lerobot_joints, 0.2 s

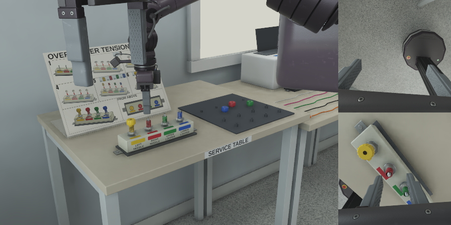R joints 98 22 -113 81 -71 10 122, 537 -112 967, 0 0 -100, 46 -89 0, 39. L joints 28 137 -10 131 -78 47 120, 286 394 1221, 0 0 -100, 0 -100 0, 110. Torso joints 807. Base. Camera 37 742 1308, 42 -84 -34, -90 -43 -3
{"right_j1.pos": 97.8, "right_j2.pos": 22.1, "right_j3.pos": -113.2, "right_j4.pos": 81.4, "right_j5.pos": -70.9, "right_j6.pos": 9.9, "right_j7.pos": 122.1, "right_grip.pos": 36, "left_j1.pos": 28.5, "left_j2.pos": 137.4, "left_j3.pos": -10.0, "left_j4.pos": 130.8, "left_j5.pos": -77.5, "left_j6.pos": 46.8, "left_j7.pos": 119.5, "left_grip.pos": 100, "t1.pos": 807.3, "forward.pos": 0.0, "left.pos": 0.0, "turn_left.pos": 0.0}

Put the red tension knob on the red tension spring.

{"right_j1.pos": 99.8, "right_j2.pos": 31.0, "right_j3.pos": -116.0, "right_j4.pos": 89.5, "right_j5.pos": -69.2, "right_j6.pos": 8.3, "right_j7.pos": 118.8, "right_grip.pos": 36, "left_j1.pos": 28.5, "left_j2.pos": 137.3, "left_j3.pos": -10.5, "left_j4.pos": 130.7, "left_j5.pos": -77.5, "left_j6.pos": 46.5, "left_j7.pos": 119.3, "left_grip.pos": 100, "t1.pos": 807.9, "forward.pos": 0.1, "left.pos": 0.0, "turn_left.pos": 0.0}
